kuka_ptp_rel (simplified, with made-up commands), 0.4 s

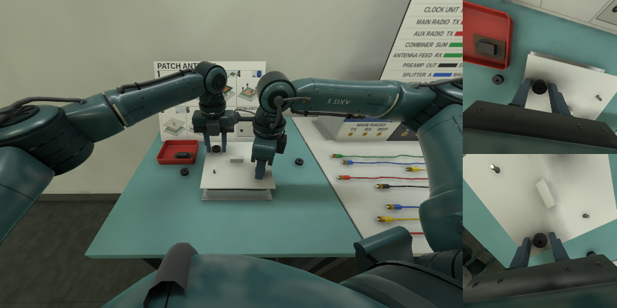R joints 99 52 -90 124 -81 93 -166, 365 -181 879, 0 0 -100, 85 -53 0, 38. L joints 94 -4 -86 63 92 -95 52, 489 -83 878, 0 0 -100, -26 -96 0, 38. Torso joints 259. Base. Head -16 42. Camera 110 -23 1194, 71 -21 -67, -28 -96 0

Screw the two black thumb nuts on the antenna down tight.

R: PTP_REL {A1 1.50, A2 -0.05, A3 -1.65, A4 -0.04, A5 0.51, A6 -0.89, A7 17.11}
R: GRIP(20.6)
L: PTP_REL {A1 0.64, A2 0.23, A3 -1.01, A4 0.15, A5 1.16, A6 0.71, A7 -17.37}
L: GRIP(20.7)
